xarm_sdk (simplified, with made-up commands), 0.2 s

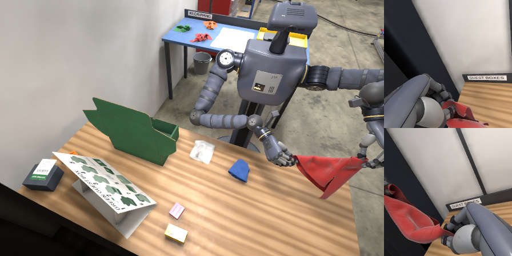R 491 160 290, 10 93 -36, 99 -4 15, 0, tips 13 40 125, 20 51 126, 4 50 126, -13 47 122, -28 49 109. L 534 317 431, 35 -8 -94, -79 -57 -24, 0, tips 16 -42 123, 21 -55 125, 4 -55 125, -13 -52 122, -28 -53 110. Base. Camera 1003 -134 962, -62 -18 -76, -30 95 2
right.set_servo_cartesian([490.7, 159.6, 290.4, 156.9, -66.9, 108.8])
right.set_gripper_position(0)
right.move_thumb(12.8, 39.8, 124.8)
right.move_index(20.4, 50.5, 125.6)
right.move_middle(3.5, 49.7, 126.4)
right.move_ring(-12.7, 46.6, 121.8)
right.move_little(-27.8, 48.9, 109.5)
left.set_servo_cartesian([533.8, 316.6, 431.4, -165.5, -15.0, -58.0])
left.set_gripper_position(0)
left.move_thumb(15.6, -41.6, 122.6)
left.move_index(21.1, -55.1, 124.6)
left.move_middle(3.8, -54.6, 124.6)
left.move_ring(-12.8, -51.6, 122.0)
left.move_little(-27.7, -53.4, 109.6)
base.move(0.0, 0.0, 0.0)

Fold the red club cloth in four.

right.set_servo_cartesian([490.0, 153.8, 305.3, 159.9, -59.4, 105.6])
right.move_thumb(16.7, 55.1, 118.6)
right.move_index(19.8, 41.5, 122.0)
right.move_middle(4.8, 44.6, 123.1)
right.move_ring(-12.7, 46.5, 121.8)
right.move_little(-27.7, 48.9, 109.5)
left.set_servo_cartesian([530.3, 330.2, 406.5, -166.2, -19.2, -63.3])
left.move_thumb(16.0, -49.2, 119.7)
left.move_index(20.6, -49.6, 122.6)
left.move_middle(3.9, -53.5, 124.1)
left.move_ring(-12.8, -51.5, 122.0)
left.move_little(-27.6, -53.4, 109.7)
